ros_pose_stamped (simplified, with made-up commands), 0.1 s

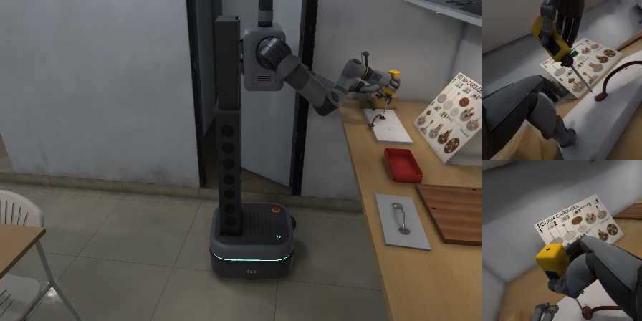R 675 115 198, 70 51 -51, 60 -80 3, 36, tips 22 19 124, 26 71 125, 6 70 124, -15 69 121. L 678 205 58, 51 -39 -77, -62 46 -64, 70, tips 17 -3 121, 27 -89 125, 6 -89 125, -13 -40 66. Base. Camera -16 -1586 702, -2 88 -48, 100 2 -1
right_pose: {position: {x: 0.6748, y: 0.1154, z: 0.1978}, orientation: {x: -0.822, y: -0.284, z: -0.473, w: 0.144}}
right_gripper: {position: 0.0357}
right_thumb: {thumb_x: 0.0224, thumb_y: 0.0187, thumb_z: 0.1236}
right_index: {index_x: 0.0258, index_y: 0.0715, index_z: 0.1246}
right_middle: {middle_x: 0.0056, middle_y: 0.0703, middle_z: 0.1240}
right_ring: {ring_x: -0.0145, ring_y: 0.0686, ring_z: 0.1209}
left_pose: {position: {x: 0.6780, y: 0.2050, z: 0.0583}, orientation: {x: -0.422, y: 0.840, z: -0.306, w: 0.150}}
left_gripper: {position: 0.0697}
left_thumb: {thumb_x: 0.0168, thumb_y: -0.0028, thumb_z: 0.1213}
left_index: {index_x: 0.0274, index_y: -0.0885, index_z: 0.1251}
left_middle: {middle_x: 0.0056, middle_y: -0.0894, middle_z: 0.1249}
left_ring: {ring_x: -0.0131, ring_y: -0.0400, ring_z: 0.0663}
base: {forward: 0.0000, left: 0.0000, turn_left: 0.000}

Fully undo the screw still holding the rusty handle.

right_pose: {position: {x: 0.6738, y: 0.1169, z: 0.1941}, orientation: {x: -0.820, y: -0.287, z: -0.476, w: 0.139}}
right_gripper: {position: 0.0206}
right_thumb: {thumb_x: 0.0229, thumb_y: 0.0489, thumb_z: 0.1145}
right_index: {index_x: 0.0247, index_y: 0.0539, index_z: 0.1203}
right_middle: {middle_x: 0.0056, middle_y: 0.0630, middle_z: 0.1221}
right_ring: {ring_x: -0.0145, ring_y: 0.0636, ring_z: 0.1191}
left_pose: {position: {x: 0.6778, y: 0.2063, z: 0.0512}, orientation: {x: -0.424, y: 0.839, z: -0.306, w: 0.151}}
left_gripper: {position: 0.0803}
left_thumb: {thumb_x: 0.0157, thumb_y: 0.0090, thumb_z: 0.1197}
left_index: {index_x: 0.0272, index_y: -0.0888, index_z: 0.1251}
left_ring: {ring_x: -0.0133, ring_y: -0.0401, ring_z: 0.0659}
